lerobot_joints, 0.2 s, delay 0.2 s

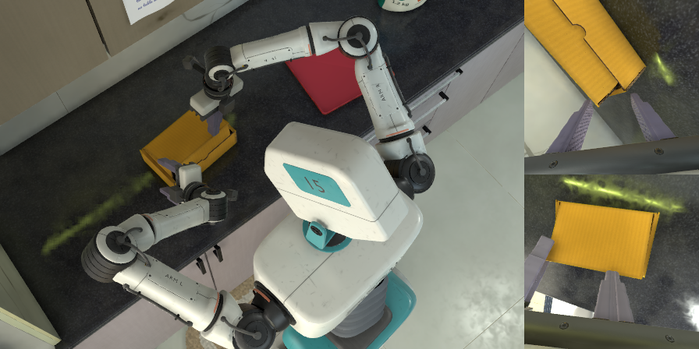R joints 119 21 -115 86 -55 72 54, 491 -58 150, -1 17 -98, 0 -98 -17, 0. L joints 119 22 -130 130 -138 71 4, 504 104 94, 77 0 -64, -55 50 -66, 66. Torso joints 316. Base. Camera -130 371 1619, 28 -27 -92, -70 -71 0
{"right_j1.pos": 119.4, "right_j2.pos": 21.5, "right_j3.pos": -115.3, "right_j4.pos": 86.0, "right_j5.pos": -55.3, "right_j6.pos": 71.8, "right_j7.pos": 54.4, "right_grip.pos": 0, "left_j1.pos": 119.0, "left_j2.pos": 21.9, "left_j3.pos": -130.0, "left_j4.pos": 129.8, "left_j5.pos": -138.4, "left_j6.pos": 71.2, "left_j7.pos": 3.7, "left_grip.pos": 52, "t1.pos": 316.4, "forward.pos": 0.0, "left.pos": 0.0, "turn_left.pos": 0.0}

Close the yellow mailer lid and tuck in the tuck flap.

{"right_j1.pos": 114.6, "right_j2.pos": 20.7, "right_j3.pos": -117.4, "right_j4.pos": 85.9, "right_j5.pos": -59.0, "right_j6.pos": 66.8, "right_j7.pos": 54.4, "right_grip.pos": 0, "left_j1.pos": 119.9, "left_j2.pos": 22.5, "left_j3.pos": -129.6, "left_j4.pos": 130.0, "left_j5.pos": -137.2, "left_j6.pos": 70.6, "left_j7.pos": 2.7, "left_grip.pos": 52, "t1.pos": 316.4, "forward.pos": 0.0, "left.pos": 0.1, "turn_left.pos": 0.0}
